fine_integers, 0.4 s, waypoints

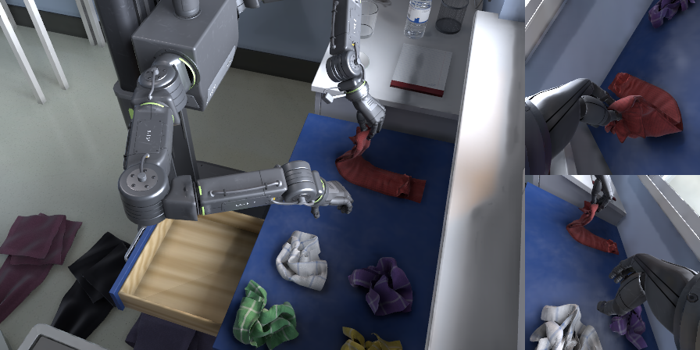R 496 -291 251, 0 1 -100, 64 77 0, 45, tips 13 11 104, 18 68 105, 4 68 105, -10 68 102, -23 69 92. L 532 8 215, 2 5 -100, -93 37 0, 0, tips 14 -36 105, 19 -48 106, 3 -39 105, -11 -38 103, -24 -40 92. Base. Camera 606 -992 1217, -23 60 -77, 95 32 -3
49603,-29118,25083,-10759,-29491,-88,4472,1270,1060,10444,1770,6793,10533,359,6792,10508,-1026,6810,10237,-2297,6938,9204,53216,849,21503,-17335,25618,513,0,1407,-3556,10476,1850,-4830,10639,278,-3895,10549,-1079,-3782,10251,-2360,-4011,9174,0,0,0

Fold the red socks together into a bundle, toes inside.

49607,-29125,25067,-10759,-29490,-85,4526,1227,1023,10401,1773,6796,10531,356,6797,10504,-1087,6741,10183,-2292,6954,9201,54037,-139,21354,-18107,25286,339,45,2062,-8026,6995,1535,-1927,9013,567,-2462,9590,-1079,-3776,10251,-2352,-4031,9172,-17,0,0
